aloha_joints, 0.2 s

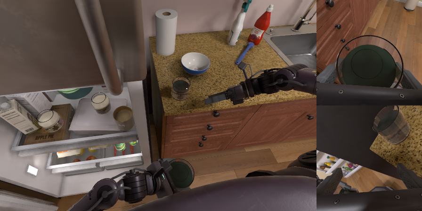R joints 24 90 -54 93 -25 51 88, 448 -363 294, 33 80 -50, 49 -59 -64, 109. L joints 10 26 -67 109 -30 -31 21, 249 -153 170, 6 -76 -65, -100 -7 0, 103. Torso joints 836. Camera 124 -28 818, 56 -20 -80, -34 -94 0
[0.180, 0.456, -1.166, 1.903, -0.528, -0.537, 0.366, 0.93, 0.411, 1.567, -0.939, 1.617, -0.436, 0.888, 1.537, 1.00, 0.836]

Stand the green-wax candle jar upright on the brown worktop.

[0.179, 0.459, -1.164, 1.908, -0.529, -0.536, 0.368, 0.84, 0.365, 1.583, -0.979, 1.647, -0.374, 0.941, 1.382, 1.00, 0.836]
